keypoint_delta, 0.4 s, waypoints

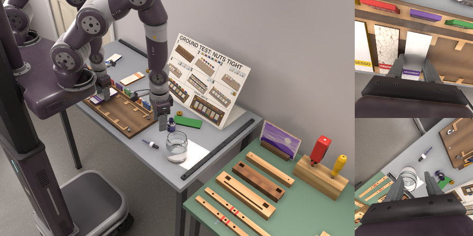R -48 827 877, 0 100 0, -35 0 94, 55. L -334 965 1208, 0 100 0, 71 0 -70, 49. Base. Camera 1828, 1 68 74, 100 -2 0

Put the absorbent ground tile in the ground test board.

R500500500 L500509500493500507507500493 B500500500
